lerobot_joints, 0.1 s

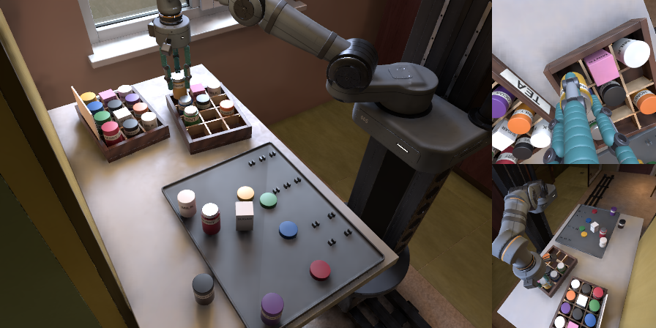R joints 28 28 61 36 -30 99 -3, 484 -493 113, 1 0 -100, -99 -12 -1, 44. Torso joints 719. Camera 853 464 779, -38 -58 -72, -84 53 2
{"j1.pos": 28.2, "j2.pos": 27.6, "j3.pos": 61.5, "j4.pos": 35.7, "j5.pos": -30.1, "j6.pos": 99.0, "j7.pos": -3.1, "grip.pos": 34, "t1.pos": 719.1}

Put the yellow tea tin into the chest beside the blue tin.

{"j1.pos": 27.1, "j2.pos": 29.3, "j3.pos": 63.0, "j4.pos": 36.2, "j5.pos": -28.7, "j6.pos": 96.7, "j7.pos": -2.2, "grip.pos": 32, "t1.pos": 719.1}
